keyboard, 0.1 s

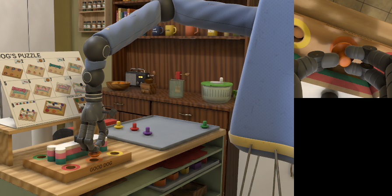R -181 388 1264, 1 100 1, -40 1 -92, 7, tips 0 -17 158, 15 12 160, -15 13 160. Base. Camera 1338, 0 15 99, 100 -1 0

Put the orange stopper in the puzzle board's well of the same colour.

> x7
